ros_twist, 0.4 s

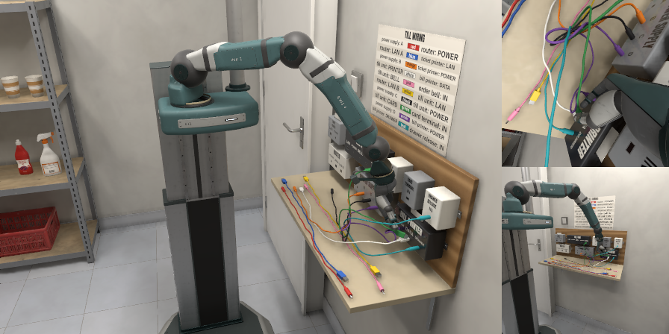R 451 515 993, 73 7 -68, -66 35 -66, 6, tips 15 31 125, 16 62 125, 6 44 75. Base. Camera 1355 -109 1664, -89 20 -41, 23 97 -3

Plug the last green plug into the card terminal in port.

twist: {linear: {x: 0.014, y: 0.010, z: -0.016}, angular: {x: 0.00, y: 0.00, z: 0.00}}
gripper: {position: 0.006}
thumb: {thumb_x: 0.000, thumb_y: 0.000, thumb_z: 0.000}
index: {index_x: 0.000, index_y: 0.000, index_z: 0.000}
middle: {middle_x: 0.000, middle_y: 0.000, middle_z: 0.000}
cmd_vel: {linear: {x: 0.000, y: 0.000}, angular: {z: 0.000}}
